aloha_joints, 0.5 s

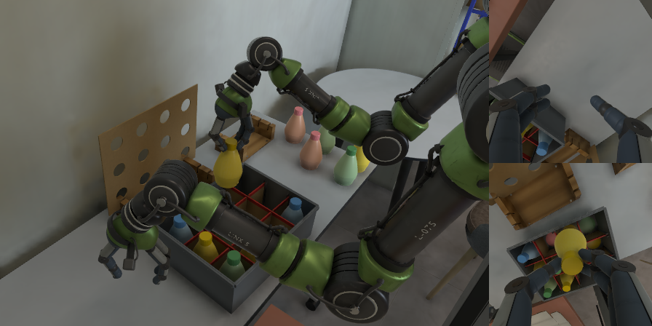R joints -15 19 105 -153 93 -36, 566 -35 266, 0 0 -100, -49 -87 0, 20, tips 0 -19 145, 12 20 146, -12 18 147. L joints 11 9 105 -12 -75 -163, 559 340 186, 0 0 -100, 87 49 0, 60, tips 0 39 146, 12 -38 147, -12 -38 146. Torso joints 676. Base. Camera 170 751 898, 32 -72 -62, -88 -47 8
[0.200, 0.151, 1.831, -0.201, -1.311, -2.850, 0.47, 0.000, 0.039, 0.146, 0.012, -0.038, 0.147, -0.012, -0.038, 0.146, -0.270, 0.335, 1.825, -2.668, 1.616, -0.636, 0.16, 0.000, -0.019, 0.145, 0.012, 0.020, 0.146, -0.012, 0.018, 0.147, 0.676, 0.000, 0.000, 0.000]

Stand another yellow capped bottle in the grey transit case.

[0.200, 0.151, 1.831, -0.201, -1.311, -2.850, 0.48, 0.000, 0.039, 0.146, 0.012, -0.038, 0.147, -0.012, -0.038, 0.147, -0.281, 0.289, 1.668, -2.668, 1.455, -0.707, 0.04, 0.000, -0.006, 0.140, 0.012, 0.009, 0.143, -0.012, 0.006, 0.143, 0.676, 0.000, 0.000, 0.000]
